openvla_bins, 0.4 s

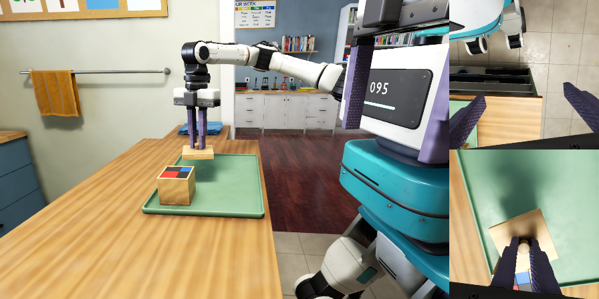R -81 -15 717, -1 95 31, 92 13 -38, 19. L 204 -21 301, 1 94 33, 10 33 -94, 128. Base. Camera 350, -1 -94 -33

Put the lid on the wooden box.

103 144 71 125 152 140 30 128 128 128 128 128 128 255 128 128 128
